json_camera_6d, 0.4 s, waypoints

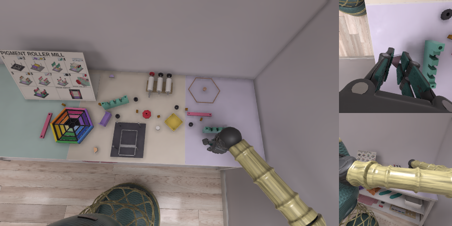R 227 179 895, -5 35 93, 35 -87 35, 18. Base. Camera 1000, 5 -35 -93
{"arm": {"position": [0.227, 0.179, 0.895], "rotation": [-0.934, -0.347, 0.082, 0.354, -0.869, 0.346], "gripper": 0.018}, "base": [0.000, 0.000, 0.000]}

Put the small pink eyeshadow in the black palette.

{"arm": {"position": [0.080, 0.141, 0.882], "rotation": [-0.951, -0.303, 0.060, 0.304, -0.886, 0.351], "gripper": 0.008}, "base": [0.000, 0.000, 0.000]}
